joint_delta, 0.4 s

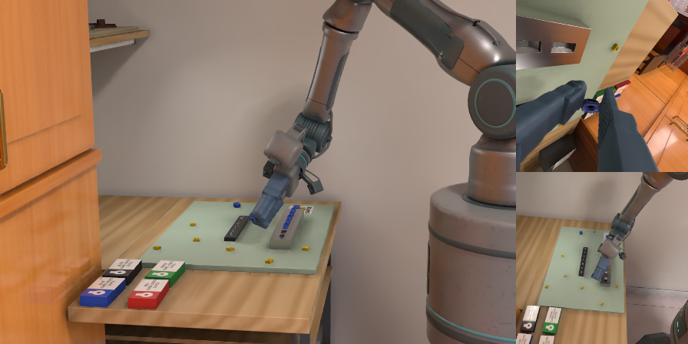R joints 24 52 106 61 64 -90, 536 -16 87, 11 81 -58, -33 57 75, 22. Torso joints 222. Base. Camera -234 1508 536, 44 -87 -21, -89 -45 -1

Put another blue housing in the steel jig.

R565538571685567658496 B500500500
